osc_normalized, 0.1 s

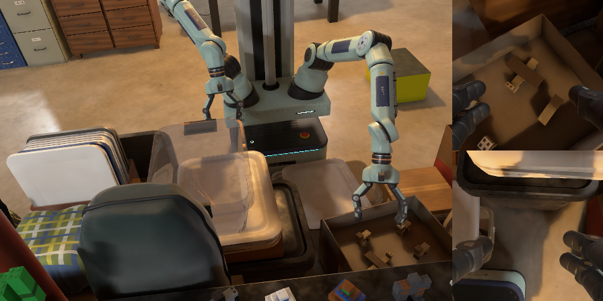R 425 -249 594, 37 4 -93, 0 -100 -4, 85, tips 0 -55 177, 15 53 178, -15 53 178. L 876 221 442, 57 -15 -81, -32 -95 -5, 100, tips 0 62 177, 15 -61 178, -15 -60 178. Camera 1677 -221 1456, -77 -3 -63, 6 99 -11

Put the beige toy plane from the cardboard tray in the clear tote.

[-0.013, -0.098, 0.027, -0.013, -0.001, 0.002, -0.11, 0.000, 0.000, 0.000, 0.000, 0.000, 0.000, 0.000, 0.000, 0.000, 0.087, -0.014, -0.038, 0.009, -0.007, 0.039, -0.32, 0.000, 0.000, 0.000, 0.000, 0.000, 0.000, 0.000, 0.000, 0.000]
